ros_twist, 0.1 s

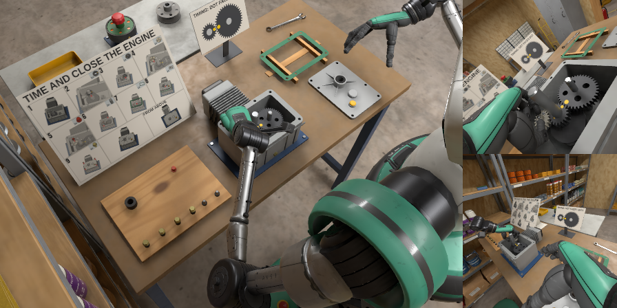R 370 -305 1128, -30 64 -71, 91 42 0, 96, tips 15 -12 123, 21 106 124, 4 106 125, -13 107 122, -28 104 102. L 479 52 973, 19 -8 -98, -90 39 -20, 3, tips 18 -34 106, 19 -59 108, 6 -45 63, -10 -43 56, -22 -42 51. Base. Camera 5 471 1926, 39 -32 -87, -63 -78 0

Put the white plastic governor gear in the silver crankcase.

right_twist: {linear: {x: 0.000, y: 0.000, z: 0.000}, angular: {x: 0.00, y: 0.00, z: 0.00}}
right_gripper: {position: 0.096}
right_thumb: {thumb_x: 0.000, thumb_y: 0.000, thumb_z: 0.000}
right_index: {index_x: 0.000, index_y: 0.000, index_z: 0.000}
right_middle: {middle_x: 0.000, middle_y: 0.000, middle_z: 0.000}
right_ring: {ring_x: 0.000, ring_y: 0.000, ring_z: 0.000}
right_little: {little_x: 0.000, little_y: 0.000, little_z: 0.000}
left_twist: {linear: {x: 0.000, y: 0.000, z: -0.016}, angular: {x: 0.00, y: 0.00, z: 0.00}}
left_gripper: {position: 0.000}
left_thumb: {thumb_x: 0.000, thumb_y: 0.000, thumb_z: 0.000}
left_index: {index_x: 0.000, index_y: 0.000, index_z: 0.000}
left_middle: {middle_x: 0.000, middle_y: 0.000, middle_z: 0.000}
left_ring: {ring_x: 0.000, ring_y: 0.000, ring_z: 0.000}
left_little: {little_x: 0.000, little_y: 0.000, little_z: 0.000}
cmd_vel: {linear: {x: 0.000, y: 0.000}, angular: {z: 0.00}}
